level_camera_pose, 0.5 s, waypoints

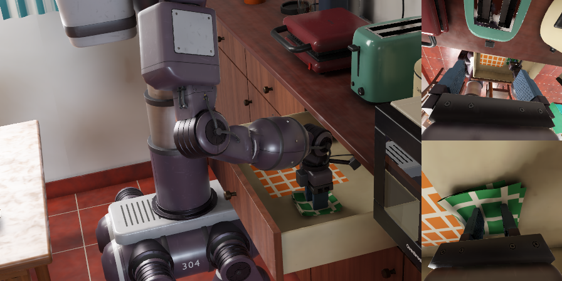R 181 956 1489, 1 100 0, 26 0 -96, 35. L 338 489 1775, 0 100 0, 26 0 -97, 94. Camera 1670, -4 45 89, 100 10 0
R545739622501600500526500404035 L584622694500600500526500403094

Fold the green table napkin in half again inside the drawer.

R543739616501600500526500403035
